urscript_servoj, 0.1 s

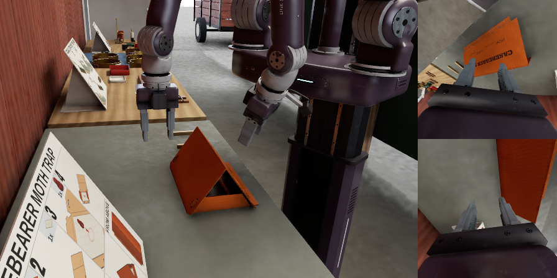R joints -6 30 34 96 0 21 -57, 422 -153 172, -1 0 -100, -89 46 1, 51. L joints -24 29 27 131 -62 -27 12, 255 2 182, -7 -41 -91, 95 26 -19, 51. Torso joints 897. Base. Camera 890 527 498, -63 -67 -38, -74 67 4
servoj([-0.0989, 0.5214, 0.5883, 1.6754, 0.0069, 0.3607, -0.9977]) # right
rq_move(118) # right
servoj([-0.4276, 0.5124, 0.4628, 2.2887, -1.0793, -0.4714, 0.2099]) # left
rq_move(117) # left
set_torso([0.897])
set_base([0.000, 0.000, 0.0000])

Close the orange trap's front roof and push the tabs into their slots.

halt
